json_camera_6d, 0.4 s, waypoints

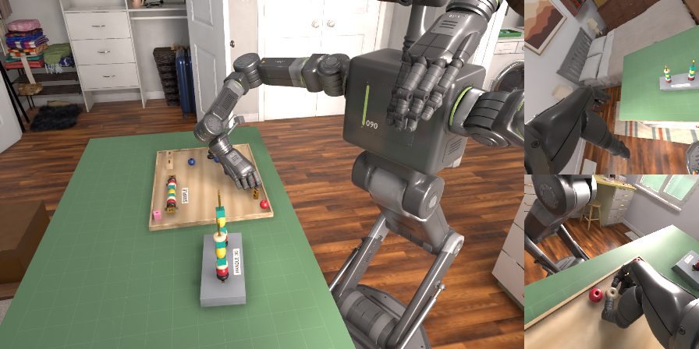R -36 35 1189, 23 71 66, 65 39 -65, 11, tips 17 28 107, 18 64 108, 6 44 71, -10 40 63, -21 40 57. L 234 -99 569, 1 86 51, 77 -33 55, 96, tips 15 12 123, 21 -106 124, 4 -106 125, -13 -107 122, -28 -104 102. Base. Camera 643, 0 -86 -51
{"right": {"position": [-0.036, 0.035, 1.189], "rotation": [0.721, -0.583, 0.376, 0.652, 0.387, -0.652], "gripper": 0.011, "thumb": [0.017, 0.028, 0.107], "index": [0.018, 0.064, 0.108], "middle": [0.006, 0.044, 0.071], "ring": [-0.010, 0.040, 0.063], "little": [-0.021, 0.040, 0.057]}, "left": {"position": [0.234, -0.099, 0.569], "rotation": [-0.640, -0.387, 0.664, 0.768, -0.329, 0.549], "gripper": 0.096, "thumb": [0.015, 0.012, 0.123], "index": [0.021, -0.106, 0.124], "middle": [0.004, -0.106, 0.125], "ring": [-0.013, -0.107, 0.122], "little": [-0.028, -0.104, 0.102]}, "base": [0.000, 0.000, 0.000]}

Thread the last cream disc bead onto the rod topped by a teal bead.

{"right": {"position": [-0.048, 0.010, 1.129], "rotation": [0.799, -0.528, 0.288, 0.543, 0.429, -0.722], "gripper": 0.008, "thumb": [0.017, 0.029, 0.106], "index": [0.018, 0.060, 0.107], "middle": [0.006, 0.043, 0.068], "ring": [-0.010, 0.041, 0.060], "little": [-0.021, 0.041, 0.054]}, "left": {"position": [0.234, -0.099, 0.569], "rotation": [-0.640, -0.387, 0.664, 0.768, -0.329, 0.549], "gripper": 0.096, "thumb": [0.015, 0.012, 0.123], "index": [0.021, -0.106, 0.124], "middle": [0.004, -0.106, 0.125], "ring": [-0.013, -0.107, 0.122], "little": [-0.028, -0.104, 0.102]}, "base": [0.000, 0.000, 0.000]}
